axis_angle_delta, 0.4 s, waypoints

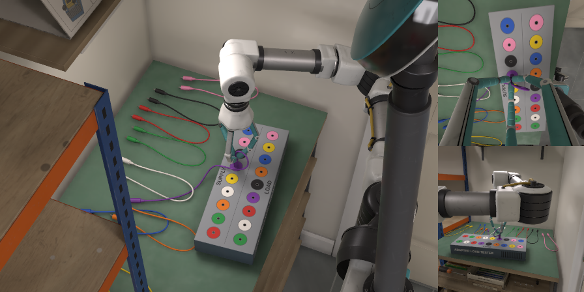R 465 -381 103, 0 0 -100, -88 48 0, 5, tips 0 -9 198, 7 5 198, -8 5 199. Base. Camera 89 587 1486, 24 -56 -79, -92 -39 -1

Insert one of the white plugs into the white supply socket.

position: 3.5 0.8 7.5; rotation: 0.94 -0.20 -0.28 0.2; gripper: 2.6; thumb: 0.0 -1.1 0.1; index: 1.0 0.5 0.1; middle: -0.9 0.5 0.1
base: 0.0 0.0 0.0
